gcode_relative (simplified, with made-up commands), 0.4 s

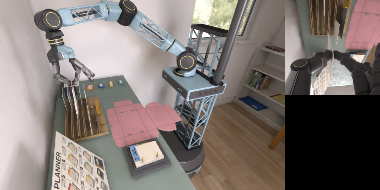R 808 105 337, -13 16 -98, -99 -6 12, 0, tips 0 -12 175, 30 108 170, 0 8 178, -30 94 176. Base. Camera 728 865 717, -31 -78 -55, -94 35 3

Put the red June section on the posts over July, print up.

G91 G1 X-53.3 Y72.2 Z5.8 A15.3 B2.4 C4.4 S0.0
M100 (thumb) 0.0 -6.7 2.9
M100 (index) 0.0 1.1 -0.6
M100 (middle) 0.0 9.7 5.4
M100 (ring) 0.0 2.7 -1.3
